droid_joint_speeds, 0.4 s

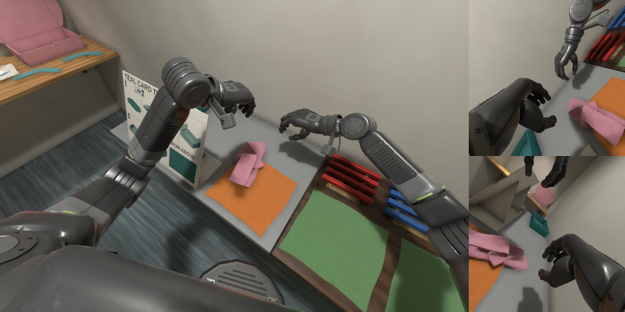R joints 53 32 -55 82 87 -41 -41, 570 -48 959, 25 32 -91, 37 84 40, 24, tips 14 28 124, 21 67 125, 4 66 125, -13 67 122, -27 68 109. L joints 42 23 -25 121 37 -92 4, 481 107 1076, 27 1 -96, -75 63 -21, 35, tips 15 -22 125, 21 -72 125, 4 -72 125, -13 -72 122, -27 -74 109. Torso joints 359. Base. Head 14 52. Camera 69 18 1443, 59 15 -79, 24 -97 0

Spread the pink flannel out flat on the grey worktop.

[-0.77, 0.00, 0.48, 0.01, 0.81, 0.10, -1.15, 0.76, 0.003, 0.002, 0.000, -0.001, -0.004, -0.001, 0.000, 0.000, 0.000, 0.000, 0.000, 0.000, 0.000, 0.000, 0.000, 0.00, 0.00, 0.00, -0.01, 0.00, 0.00, 0.00, 0.63, 0.000, 0.000, 0.000, 0.000, 0.000, 0.000, 0.000, 0.000, 0.000, 0.000, 0.000, 0.000, 0.000, 0.000, 0.000, 0.000, 0.000, 0.000, 0.000, 0.00, 0.00]
